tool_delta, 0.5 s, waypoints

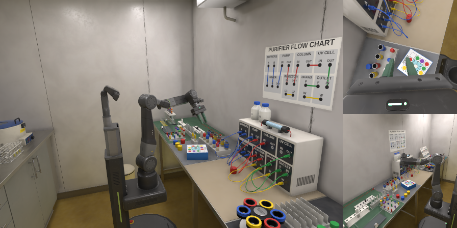R 225 418 1461, 37 86 -35, -80 10 -58, 32. Base. Camera 683, -1 23 97, 100 4 0

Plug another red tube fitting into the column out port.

R499500500 B504654500
